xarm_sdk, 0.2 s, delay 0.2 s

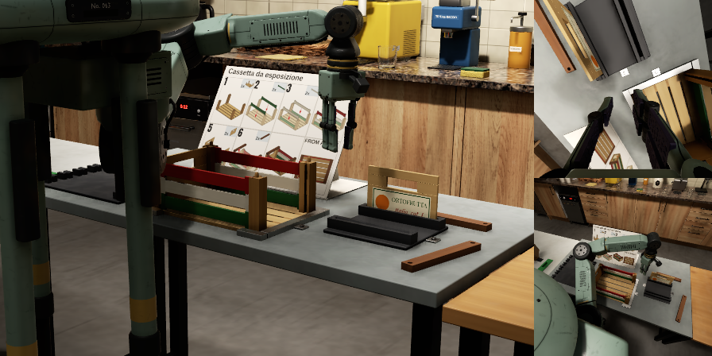R 660 -158 160, -1 1 -100, -91 41 1, 32. Base. Camera -872 -1167 522, 77 60 -24, 62 -79 1
arm.set_servo_cartesian([660.1, -158.2, 159.6, 179.2, 0.3, -114.0])
arm.set_gripper_position(227)
base.move(0.0, 0.0, 0.0)

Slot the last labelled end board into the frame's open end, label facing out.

arm.set_servo_cartesian([689.9, -246.6, 159.4, 179.9, 0.0, -97.1])
base.move(-0.1, 0.1, 0.0)
